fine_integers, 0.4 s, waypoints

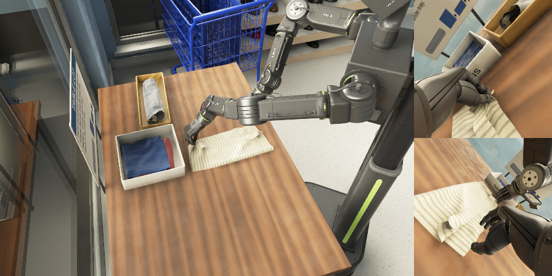R 451 37 854, 1 2 -100, 58 81 2, 40, tips 13 13 104, 18 66 106, 3 66 106, -11 66 102, -23 68 92. L 640 215 820, -4 8 -100, -77 -64 -2, 0, tips 12 -31 106, 19 -41 105, 4 -43 107, -11 -38 102, -23 -40 92. Base. Camera 127 1059 1906, 31 -60 -74, -90 -43 -3
45056,3720,85448,9632,29814,314,3979,1284,1330,10427,1780,6577,10556,335,6562,10552,-1081,6600,10229,-2271,6785,9163,64024,21471,82041,-27989,13037,1082,0,1199,-3130,10582,1876,-4116,10523,401,-4274,10679,-1051,-3813,10170,-2306,-4008,9170,0,0,0

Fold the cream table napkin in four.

45037,3701,85450,9632,29812,315,3977,1272,1408,10425,1774,6591,10558,332,6544,10551,-1077,6605,10225,-2364,6701,9225,63601,20943,83509,-27995,13043,1087,0,1461,-5615,9581,1623,-2811,9938,410,-3385,10223,-1049,-3842,10167,-2305,-4075,9169,-8,-1,-2
